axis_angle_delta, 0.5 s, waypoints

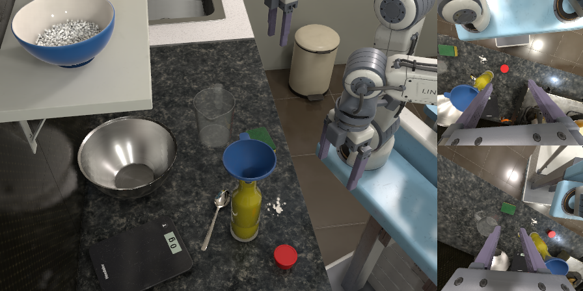R 371 -482 437, 0 0 -100, -4 100 0, 42. L 504 -64 419, 0 0 -100, 0 100 0, 80. Camera 997 337 1143, -32 -59 -74, -88 48 0

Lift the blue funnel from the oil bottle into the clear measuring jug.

right position: 9.7 8.4 -0.9; rotation: 0.01 0.00 1.00 33.0
left position: 0.0 0.0 0.0
